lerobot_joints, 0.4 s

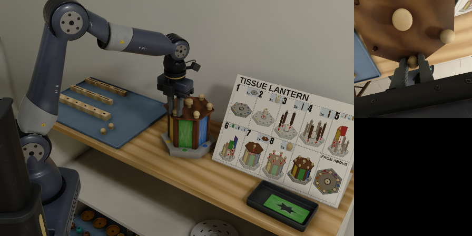R joints 64 30 79 0 71 -27, 267 -419 168, 0 -1 -100, -60 -80 1, 21. Torso joints 422. Base. Camera -862 -384 842, 85 -3 -53, -3 -100 1
{"j1.pos": 63.6, "j2.pos": 30.0, "j3.pos": 78.7, "j4.pos": -0.2, "j5.pos": 70.7, "j6.pos": -27.0, "grip.pos": 19, "t1.pos": 421.9, "forward.pos": 0.0, "left.pos": 0.0, "turn_left.pos": 0.0}

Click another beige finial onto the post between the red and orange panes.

{"j1.pos": 63.6, "j2.pos": 30.1, "j3.pos": 78.8, "j4.pos": -0.1, "j5.pos": 70.5, "j6.pos": -27.0, "grip.pos": 33, "t1.pos": 421.9, "forward.pos": 0.0, "left.pos": 0.0, "turn_left.pos": 0.0}
